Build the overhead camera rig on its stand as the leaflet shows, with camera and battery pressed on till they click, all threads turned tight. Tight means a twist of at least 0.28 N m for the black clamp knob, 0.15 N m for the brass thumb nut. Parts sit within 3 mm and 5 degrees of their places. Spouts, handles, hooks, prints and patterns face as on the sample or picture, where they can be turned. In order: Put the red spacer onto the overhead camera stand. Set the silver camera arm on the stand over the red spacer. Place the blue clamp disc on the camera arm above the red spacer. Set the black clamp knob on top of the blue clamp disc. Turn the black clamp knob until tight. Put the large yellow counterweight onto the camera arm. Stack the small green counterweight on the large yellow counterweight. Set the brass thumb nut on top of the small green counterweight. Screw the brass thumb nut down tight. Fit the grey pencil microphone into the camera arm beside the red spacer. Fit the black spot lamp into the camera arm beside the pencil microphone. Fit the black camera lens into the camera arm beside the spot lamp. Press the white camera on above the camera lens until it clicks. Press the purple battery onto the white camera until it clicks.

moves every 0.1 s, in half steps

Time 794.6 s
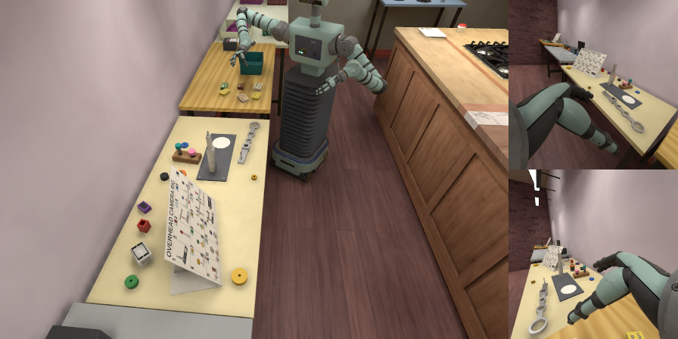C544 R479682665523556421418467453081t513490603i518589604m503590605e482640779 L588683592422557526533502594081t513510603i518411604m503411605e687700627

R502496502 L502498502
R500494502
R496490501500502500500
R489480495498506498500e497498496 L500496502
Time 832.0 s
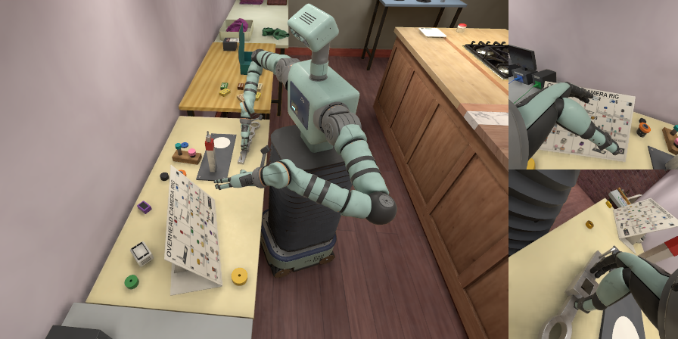C544 R488743546500600500478500402052t513508605i518572606m503573605e508654623 L479667410454557568584502555081t513510603i518411604m503411605e588656368

Ri500500499m500499500
R502500502t501511499i500493499m500497499
Rt500500499i500499500m500497500
Rt500503500i500494501m500495500
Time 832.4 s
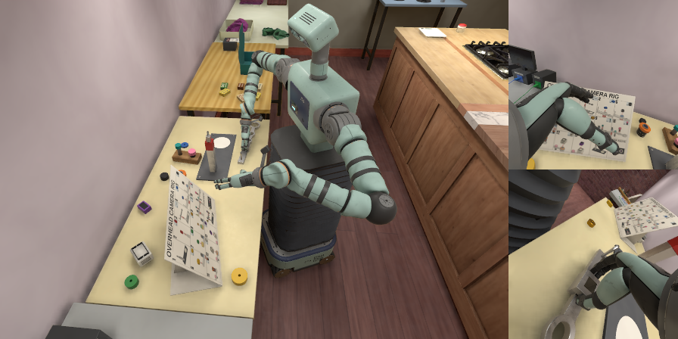C544 R488745546500600500478500402043t513513604i518568605m503569605e509655623 L479667410454557568584502555081t513510603i518411604m503411605e588656368

Rt499503500i500495500m500495500
Ri500495500m500495500
Rt500504500m500499500
Rt500504500i500497500m500498500
Rt501514497i500490498m500495498
Rt502524494i500484497m500492498
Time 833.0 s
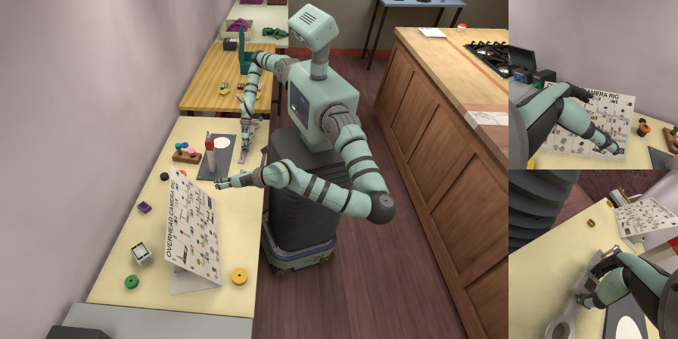C544 R488745546500600500478500402036t513515604i518564605m503564605e509655623 L479667410454557568584502555081t513510603i518411604m503411605e588656368

Rt502527492i500482495m500491497
Rt502527492i499481495m501489497
hold
hold
Rm500490498
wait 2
R502482500
R500464502
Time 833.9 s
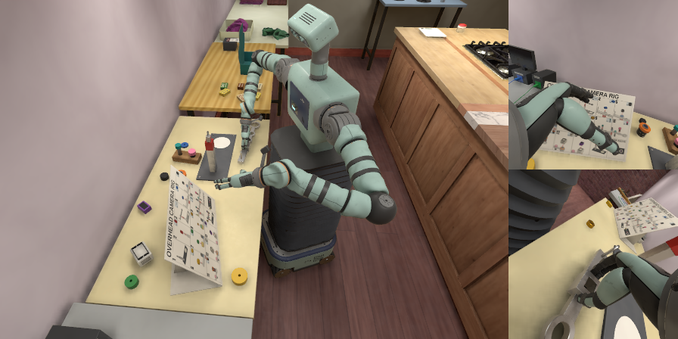C544 R488743546500600500478500402036t513515604i517564605m503564605e509654623 L479667410454557568584502555081t513510603i518411604m503411605e588656368

R494446503500506500500
R484428502500512500500
R470430504500520500500
R457438508500530500500
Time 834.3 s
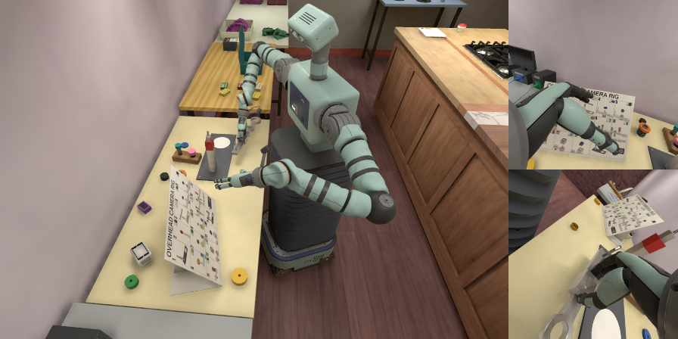C544 R483730547500600499467499406036t513515605i517563605m503564605e509644625 L479667410454557568584502555081t513510603i518411604m503411605e588656368

R451442509502534500500
R449444509502534500500
R451446509500534500500
R451444509502534502500
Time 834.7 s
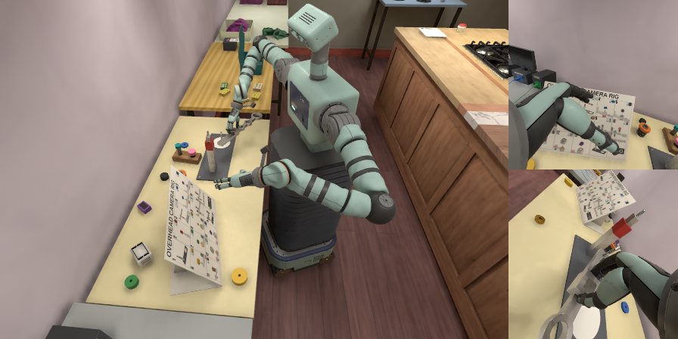C544 R471719549500600499443499418036t513515605i517563605m503563605e510637625 L479667410454557568584502555081t513510603i518411604m503411605e588656368

R453444508502532502500
R452444506500532500500
R451444509502534500500
R451444509502534500500
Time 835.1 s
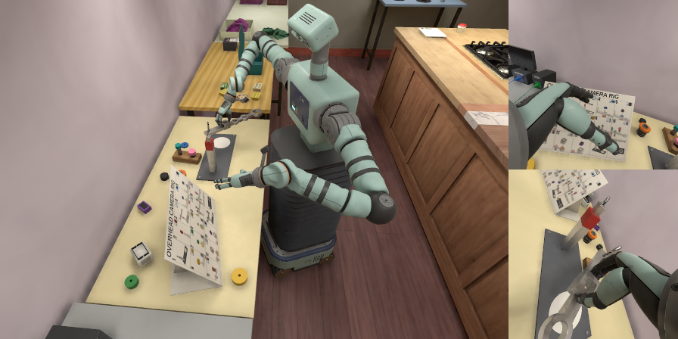C544 R460707550500600500424500435036t513515605i517563605m503563605e509631624 L479667410454557568584502555081t513510603i518411604m503411605e588656368

R451444509500534500500
R453444508500534500500
R453444508502532500500
R453446508502532500500
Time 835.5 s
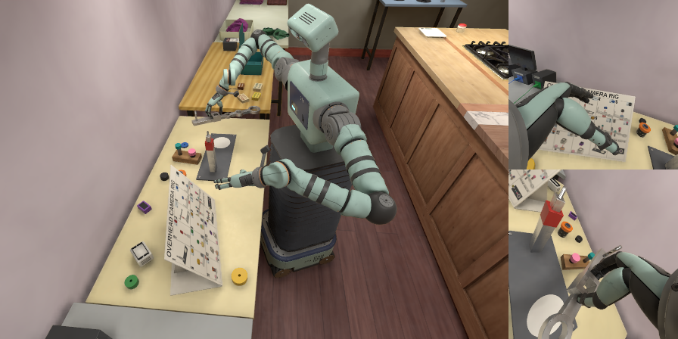C544 R448696552500600500410499456036t513515605i517563605m503563605e507629623 L479667410454557568584502555081t513510603i518411604m503411605e588656368

R463456507502526500500
R474464503502516500500
R489466491500500500500
R502462482500486498500
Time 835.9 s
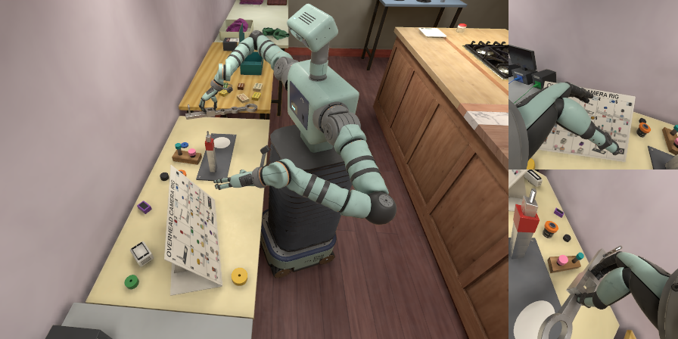C544 R443689551499600500407499463036t513515605i517563605m503563605e505630622 L479667410454557568584501555081t513510603i518411604m503411605e588656368

R506454471502474498500
R505448465502468500500
R505446463500466500500
R505446463500464498500
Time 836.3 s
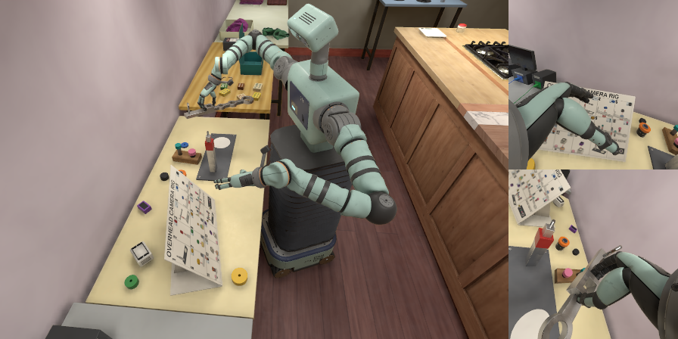C544 R444679544499600500419499442036t513515605i517563605m503563605e503629620 L479667410454557568584502555081t513510603i518411604m503411605e588656368

R505452461500464498500
R506460457500466500500
R506468453502466500500
R507474449502466498500t500528491i500483496
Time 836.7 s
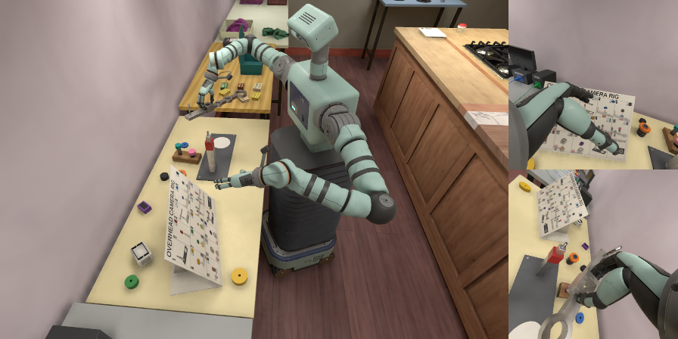C544 R444672534500600500437500422036t513515605i517563605m503563605e496633617 L479667410454557568584502555081t513510603i518411604m503411605e588656368

R507482445500466498500
R507490443500466500500
R506494441500466500500
R508494440502466500500
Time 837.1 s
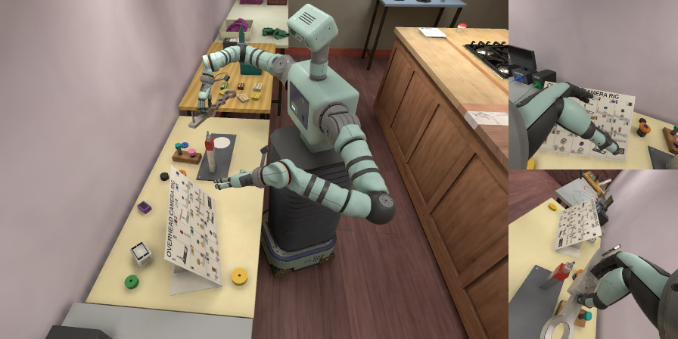C544 R445672521500600500460500408036t512515605i517563605m503564605e486641609 L479667410454557568584501555081t513510603i518411604m503411605e588656368

R508494440502466500500
R508492440500466500500
R508492440500468500500
R507496445502470500500
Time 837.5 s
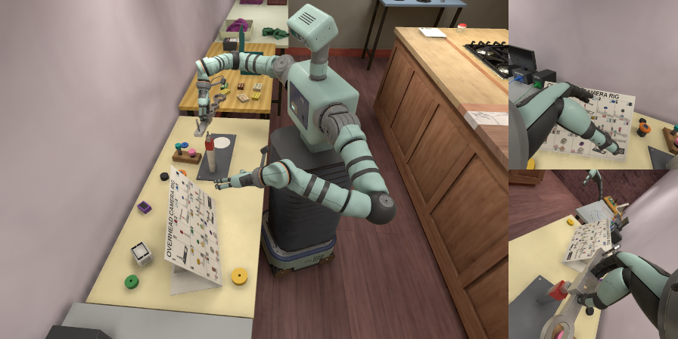C544 R447672507500600500485500401036t512515605i517563605m503564605e476646597 L479667409454557568584501555081t513510603i518411604m503411605e588656368

R505508461502478500500
R504518481500490500500
R504512497t503528491m500490497
R504500503
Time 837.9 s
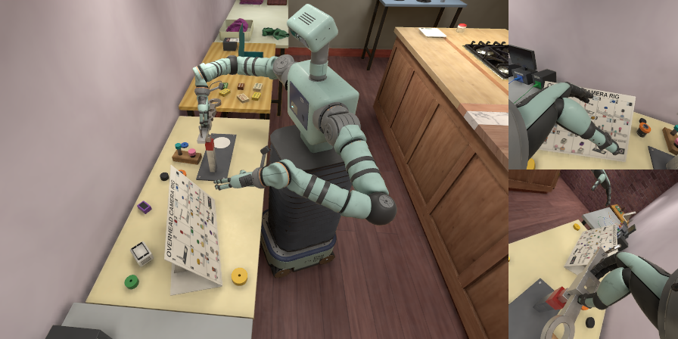C544 R447675503500600499492499400036t511515605i517563605m503564605e473649592 L479667409454557568584501555081t513510603i518411604m503411605e588656368

R504494503502500500500
hold
R502496500504500501500
R502508500508502503500
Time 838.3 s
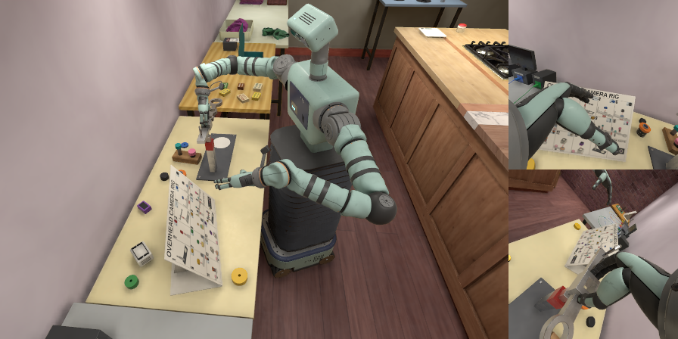C544 R447676503500600501492501400036t512515605i517563605m503563605e473649592 L479667409454557568584501555081t513510603i518411604m503411605e588656368

R504522499513504504500
R504534499511502505500
R504538501
R504532501
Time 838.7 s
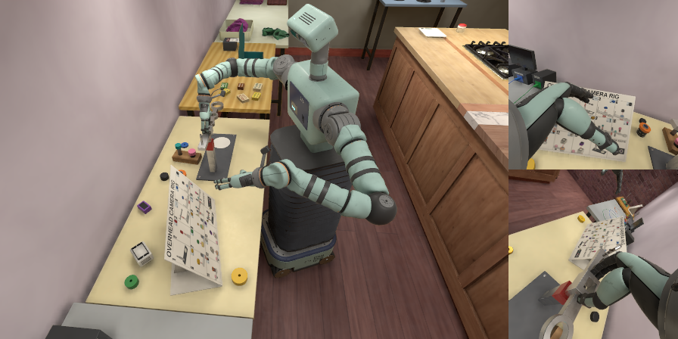C544 R447685503497600506491506401036t512515605i517563605m503563605e473652591 L479667409454557568584501555081t513510603i518411604m503411605e588656368

R502522502
R502514502
R502508502
R502502502
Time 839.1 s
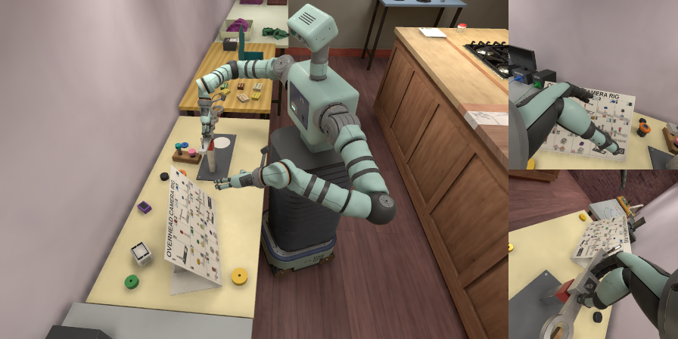C544 R447689503498600506491506401036t512515605i517563605m503563605e474655591 L479667409454557568584501555081t513510603i518411604m503411605e588656368

R502496502
hold
hold
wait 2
R503492504
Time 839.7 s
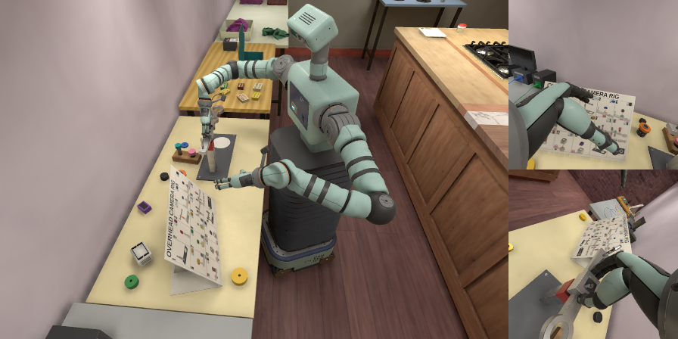C544 R447689503498600506491506401036t512515605i517563605m503563605e474655591 L479667409454557568584501555081t513510603i518411604m503411605e588656368

hold
hold
R503508504504500501500
R502520502504498501500
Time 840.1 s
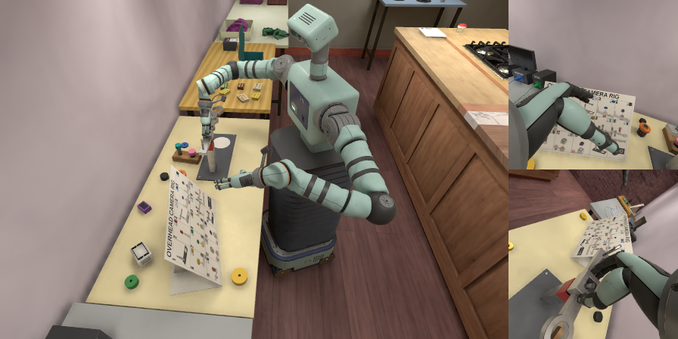C544 R447691503497600507491506401036t512515605i517563605m503564605e474656591 L479667409454557568584501555081t513510603i518411604m503411605e588656368

R502518502504498499500
R503512504
hold
hold
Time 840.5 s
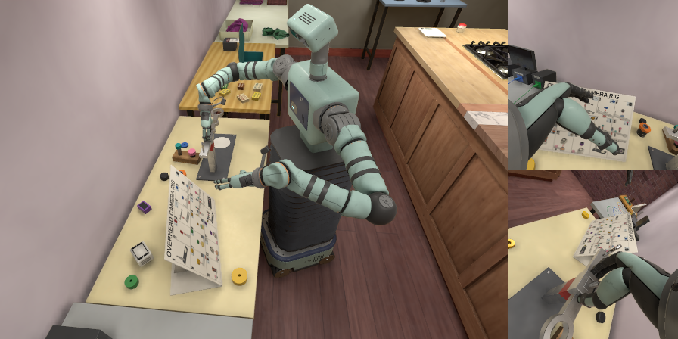C544 R447694503497600507492507401036t513515605i517563605m503564605e474658591 L479667409454557568584501555081t513510603i518411604m503411605e588656368

hold
R503498504500500500500t502521494i500487497m500493498
Rt500507499i500495500m500497500
Rt500499500i500501500m500501500
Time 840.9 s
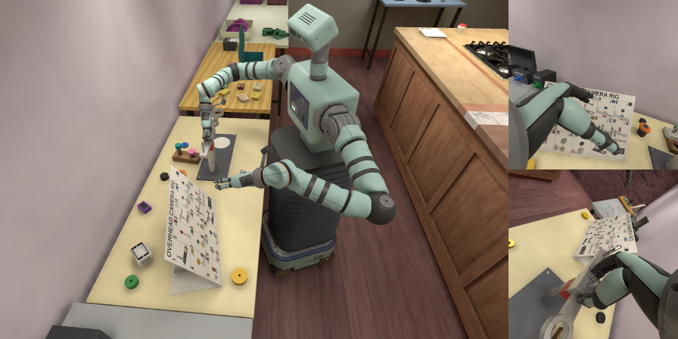C544 R447694503497600506492506401037t513515605i517564605m503564605e475658591 L479667409454557568584502555081t513510603i518411604m503411605e588656368

Rt500499500i500501500m500501500
Rt500498500i500502500m500502500
Rt500498500i500502500m500502500
Rt500493500i500505500m500505500
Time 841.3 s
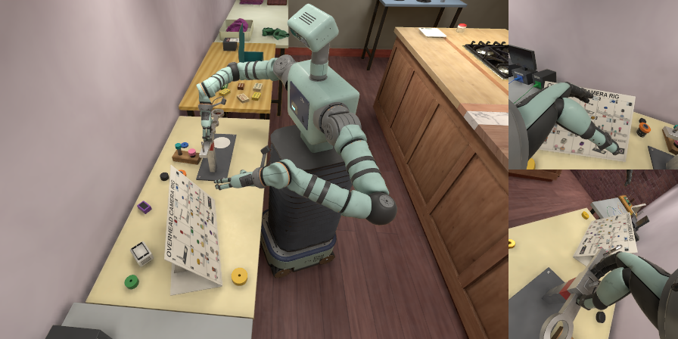C544 R447694503497600507492507401042t512512605i517566605m503567605e474658591 L479667409454557568584502555081t513510603i518411604m503411605e588656368

Rt500492500i500510500m500508500
Rt500494500i500511500m501507500
Rt500498500i501510500m501506500
Ri501507500m501504500
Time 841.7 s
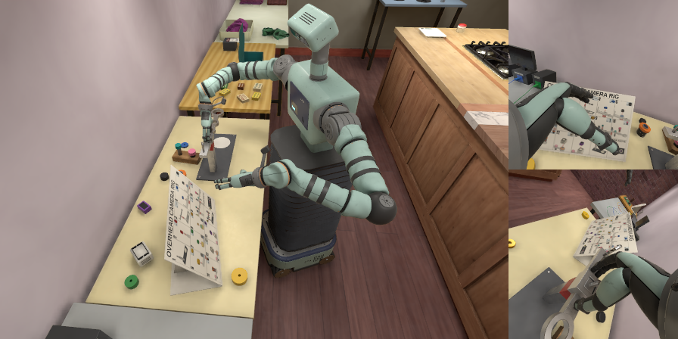C544 R447694503497600507492507401057t512506605i518577605m504574605e474658591 L479667409454557568584502555081t513510603i518411604m503411605e588656368

hold
R502498500i500502500
Ri500500499
Ri500499500
Ri500498500
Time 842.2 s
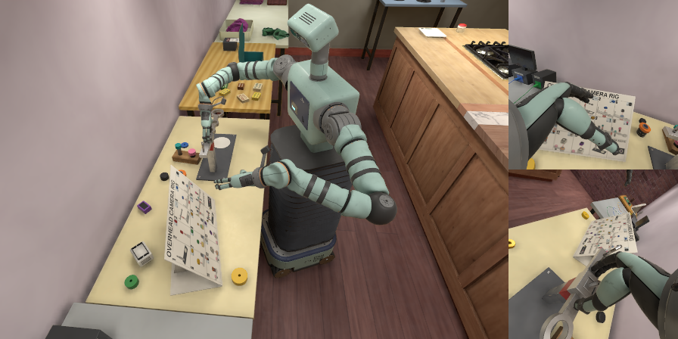C544 R447694503497600507492507401059t512506605i518579605m504576605e474658591 L479667409454557568584502555081t513510603i518411604m503411605e588656368

R502496502i500496501m499500500
R502476502i500495500
R502454502t500495500i500501500m500505500
R502434502i500502500m500503500
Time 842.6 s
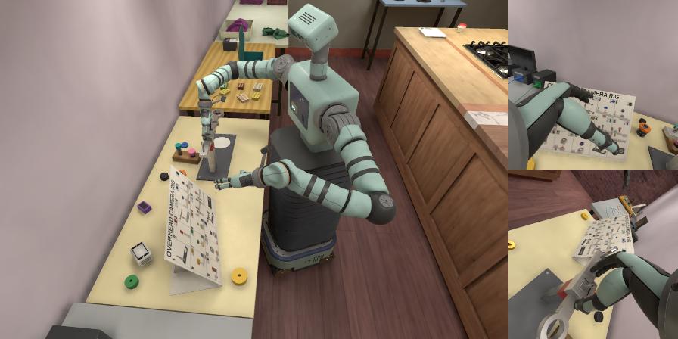C544 R447689503497600507492507401058t512505605i518575605m503577605e474655591 L479667409454557568584501555081t513510603i518411604m503411605e588656368

R500418502m500501500
R502406502
R502400502
R502396502e488448487
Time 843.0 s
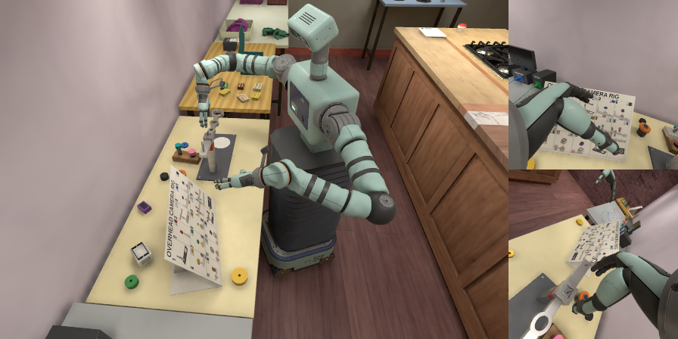C544 R447670503497600507492507401064t512501605i518577605m503578605e471643590 L479667409454557568584502555081t513510603i518411604m503411605e588656368

R500396502
R500398500
R502404502
R502428502
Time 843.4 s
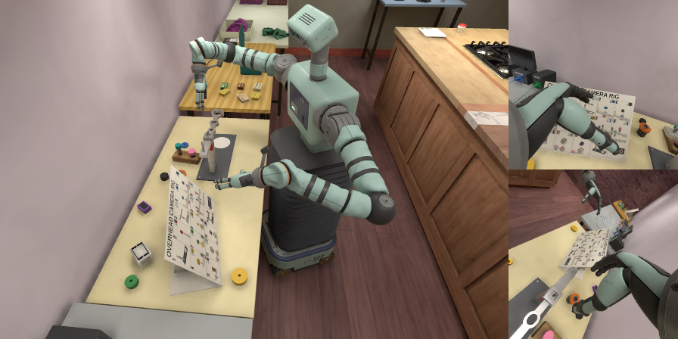C544 R447648503497600507492507401064t512501605i518577605m503578605e470630587 L479667409454557568584502555081t513510603i518411604m503411605e588656368

R502452502
R502476502
hold
hold
hold
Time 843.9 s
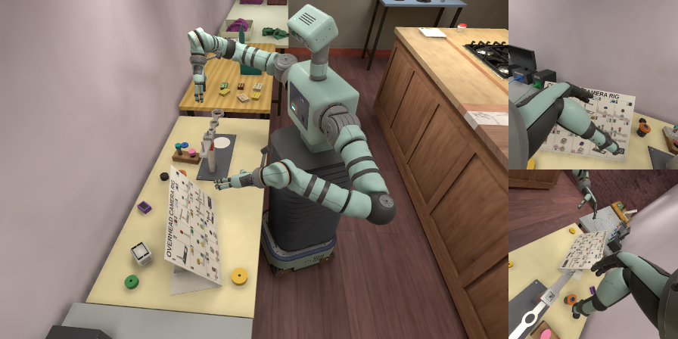C544 R447642503497600507492507401064t512501605i518577605m503578605e469627586 L479667409454557568584501555081t513510603i518411604m503411605e588656368

hold
hold
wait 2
R500502502 L500500502e496494499
R500514502e498512500 L500512502e497494496
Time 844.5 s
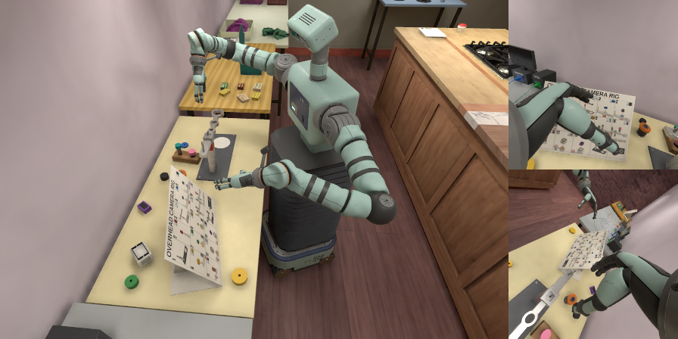C544 R447643503497600507492507401064t512501605i518577605m503578605e469627586 L479667409454557568584502555081t513510603i518411604m503411605e588655368

R500528502e496522503 L500528500e499504494
R500540502e492534503 L500540500e497518494
R498548500e490544503 L500548502500500498500e497530494
R500556500500498498500e490548503 L500556502e497538496
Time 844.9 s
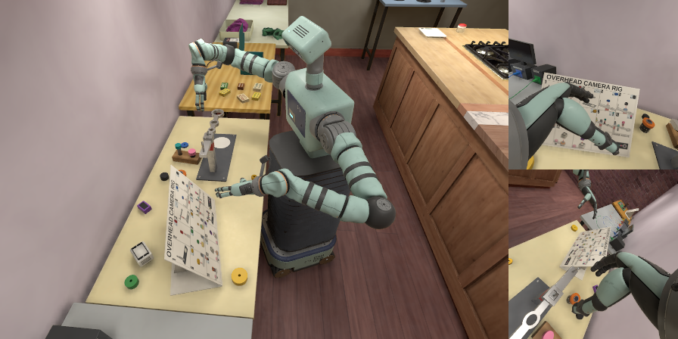C544 R446654503498600507492507401064t512501605i518577605m503578605e468634587 L479678409455558568583501555081t513510603i518411604m503411605e588659367

R502548502e490544503 L502548502e498536498
R503534504500500500500e490538501 L504534501e498530498
R502532502e490536501 L504530501e497530496
R502538502e490540501 L502536502e496536497
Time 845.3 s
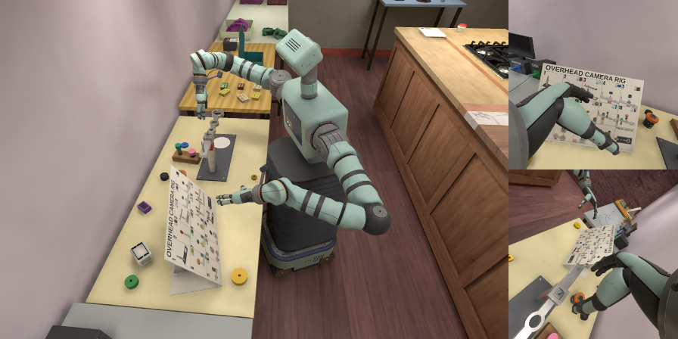C544 R446663503498600508492507401064t512501605i518577605m503578605e466643588 L479688409455558568584501555081t513510603i518411604m503411605e588666366

R502540502e488542502 L500540502e496540499
R502532502e490536501 L500532502e498536498
R502528502e490532501 L502528502e498534498
R504530503e488536502 L504530503e500542498
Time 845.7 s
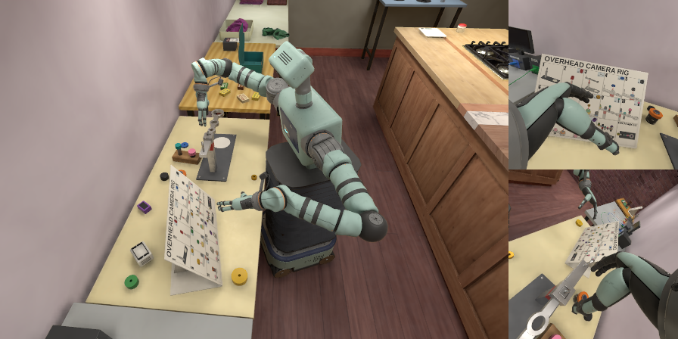C544 R446671503498600507492507401064t512501605i518577605m503578605e464651588 L479696409455558568583501555081t513510603i518411604m503411605e587675366

R504528503e488540500 L504526503500500502500e500548498
R504514503500500502500e490530499 L504514501e500538500
R506500501e496508499 L504502501
hold
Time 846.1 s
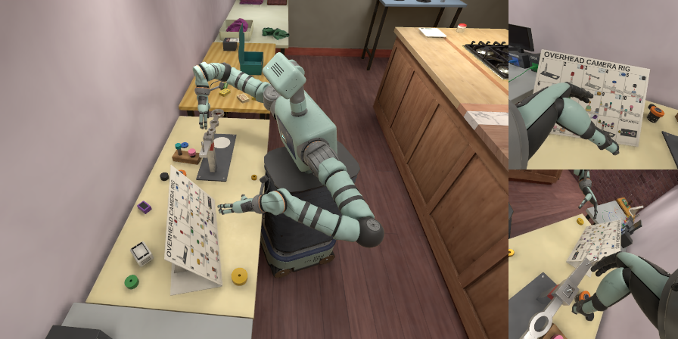C544 R447674503497600508492507401064t512501605i518577605m503578605e462657589 L479699409454558568583501555081t513510603i518411604m503411605e588683366

hold
hold
hold
R484500518498504500500
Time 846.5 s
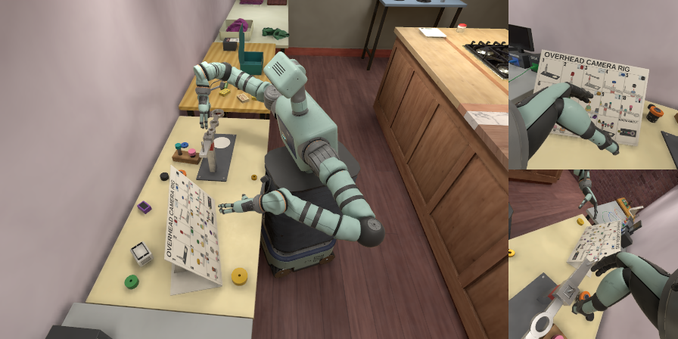C544 R447674504497600507492507401064t512501605i518577605m503578605e463657589 L479699409454557568583501555081t513510603i518411604m503411605e588682366

R468500536498510500500
R453498555498514500500
R439498571498518500500
R432498578498520500500
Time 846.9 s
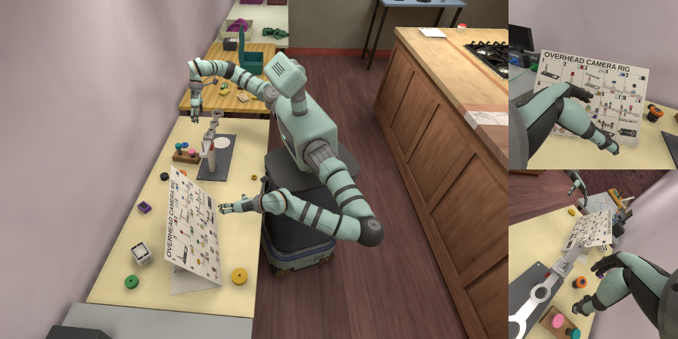C544 R435674516498600506480505402064t512501605i518577605m503578605e467658596 L479699410454557568584501555081t513510603i518411604m503411605e588682366

R430498578498522500500
R431500576498522500500
R431504576500522502500
R435522573500524502500
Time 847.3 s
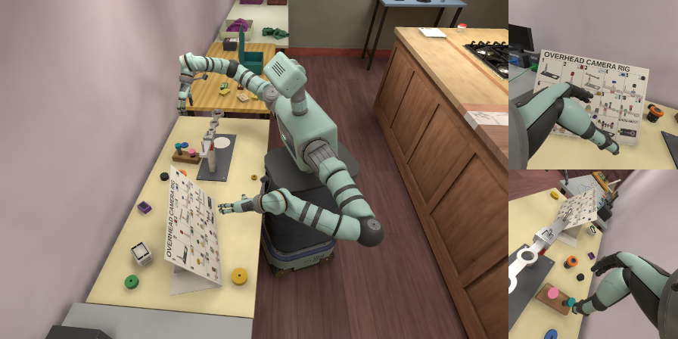C544 R419675533499600505464504407064t512501605i518577605m503578605e472658601 L479699410454557568583501555081t513510603i518411604m503411605e588682366

R442542566498526500500
R454566552498524500500
R465584541498522502500
R474594530498522502500
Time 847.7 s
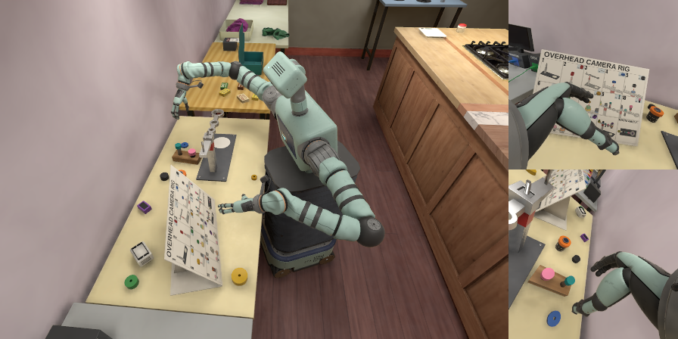C544 R409692544500600503448502415064t512501605i518577605m503578605e476663606 L479699410454557568584501555081t513510603i518411604m503411605e588682366

R479596525500522500500
R481596525498522500500
R481596525498520502500
R479596525498520502500
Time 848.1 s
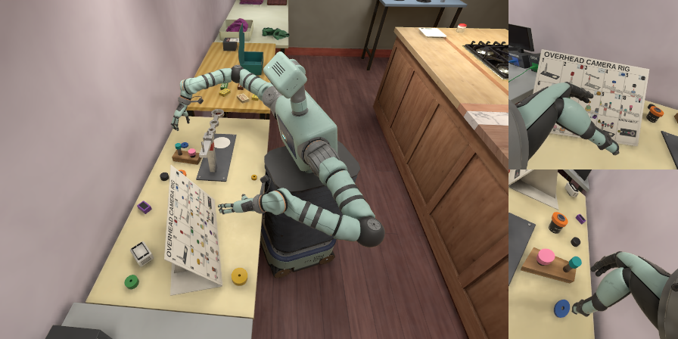C544 R404714549500600501435501424064t512501605i518577605m503578605e478669609 L479699410454557568584501555081t513510603i518411604m503411605e588682366

R479596523498522500500
R481594523498522500500
R483588522498520502500
R486566518498514502500e491526493
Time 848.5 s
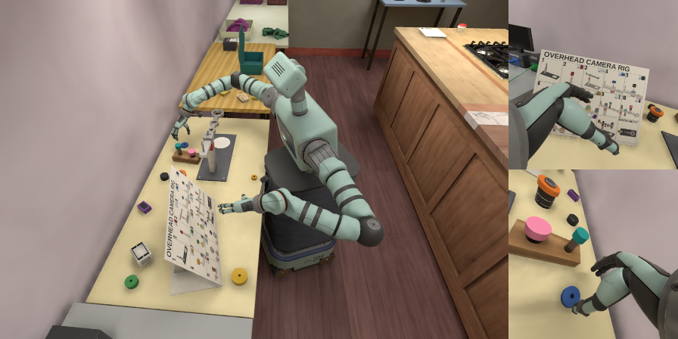C544 R400734554500600500424500435064t512501605i518577605m503578605e478678609 L479699410454557568583501555081t513510603i518411604m503411605e588682366

R493542511500508500500e495516495
R497518504
R500502500500502500500
R502498500
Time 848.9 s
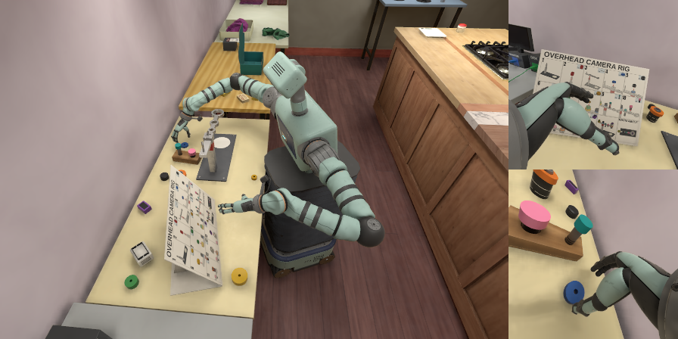C544 R399739555500600500422500437064t512501605i518577605m503578605e477680608 L479699410454557568584501555081t513510603i518411604m503411605e588683366

hold
L502496500
hold
R502496500
hold
R502496500
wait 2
R502510500
R502522502
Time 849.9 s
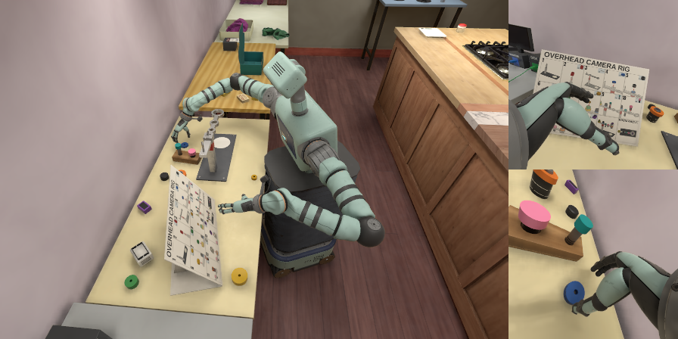C544 R398740555500600500422500437064t512501605i518577605m503578605e477680608 L479699410454557568583501555081t513510603i518411604m503411605e588682366

R502526502
R502526502t500502500i500497500m500497500
R502524502t500501500i500499500m500499500
R502520500t501506500i500496500m500498500
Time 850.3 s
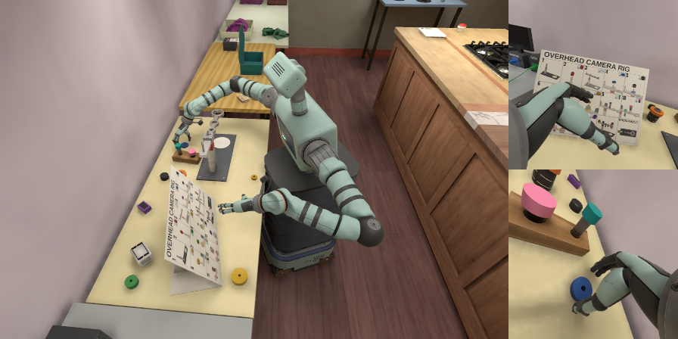C544 R398746555500600500422500437061t512502605i518576605m503576605e477684607 L479699410454557568583501555081t513510603i518411604m503411605e588682366

R502518500t500503500i500496500m500496500
R502516502t500504500i500495500m500495500
R502508500t500501500i500499500m500499500
R502500500t500506500i500496500m500498500
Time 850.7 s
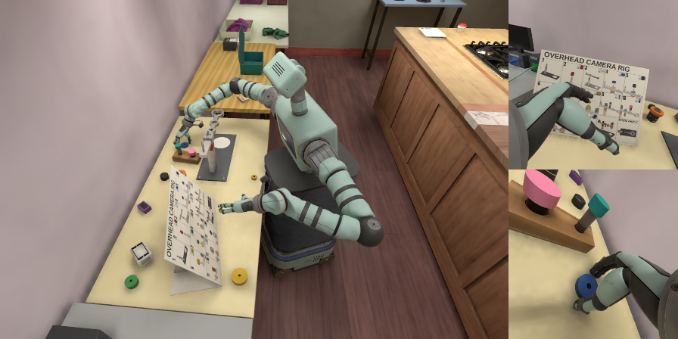C544 R398749555500600500422500437054t513506605i518572605m503573605e476686607 L479699410454557568583501555081t513510603i518411604m503411605e588682366

Rt501511500i500493500m500497500
Rt501513499i500492500m500496500
Rt501512498i500492499m500494499
Rt500511498i500492499m500493499
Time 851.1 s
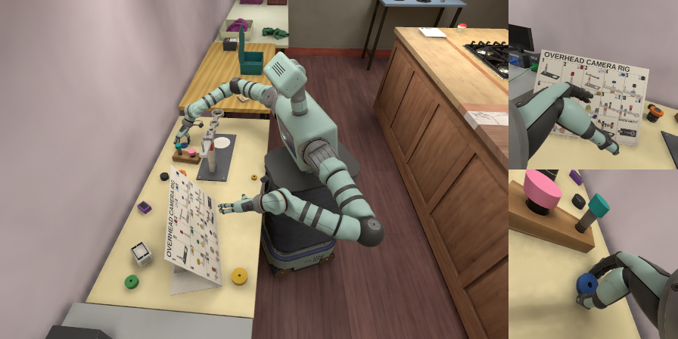C544 R399749555500600500422500437040t513515604i518566605m503569605e476686607 L479699410454557568583501555081t513510603i518411604m503411605e588682366

Rt500510499i500491499m500494500
Ri499491499m500495500
Rt501510499i499490499
Rt501511498
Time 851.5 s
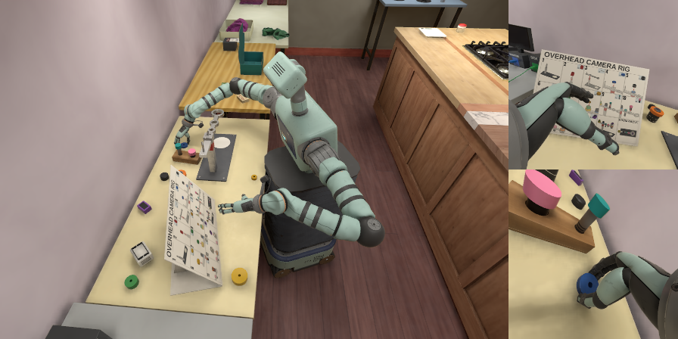C544 R398749555500600500422500437037t513515604i518564605m503565605e476686607 L479699409454557568583501555081t513510603i518411604m503411605e588682366

hold
hold
R500484500
R500464498
R503436496500496500500t501508499i500493499m501497500
